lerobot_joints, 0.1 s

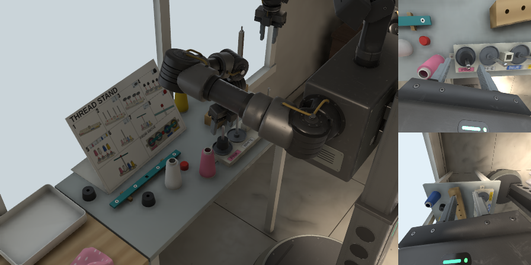R joints 119 37 -127 96 -70 21 -135, 550 -341 253, 0 0 -100, -99 -17 0, 38. L joints 99 11 -112 117 -68 -11 -2, 455 77 136, 17 -5 -98, -27 -96 0, 62. Torso joints 735. Camera -303 1138 1309, 46 -57 -68, -78 -63 0
{"right_j1.pos": 119.2, "right_j2.pos": 37.4, "right_j3.pos": -126.6, "right_j4.pos": 96.2, "right_j5.pos": -69.7, "right_j6.pos": 20.7, "right_j7.pos": -134.7, "right_grip.pos": 35, "left_j1.pos": 98.7, "left_j2.pos": 10.8, "left_j3.pos": -112.0, "left_j4.pos": 116.5, "left_j5.pos": -67.7, "left_j6.pos": -11.4, "left_j7.pos": -1.7, "left_grip.pos": 57, "t1.pos": 735.0}

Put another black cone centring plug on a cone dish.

{"right_j1.pos": 119.6, "right_j2.pos": 37.2, "right_j3.pos": -126.5, "right_j4.pos": 96.1, "right_j5.pos": -70.0, "right_j6.pos": 21.0, "right_j7.pos": -134.7, "right_grip.pos": 35, "left_j1.pos": 104.5, "left_j2.pos": 16.9, "left_j3.pos": -110.8, "left_j4.pos": 120.9, "left_j5.pos": -68.3, "left_j6.pos": -6.3, "left_j7.pos": -3.3, "left_grip.pos": 57, "t1.pos": 731.9}
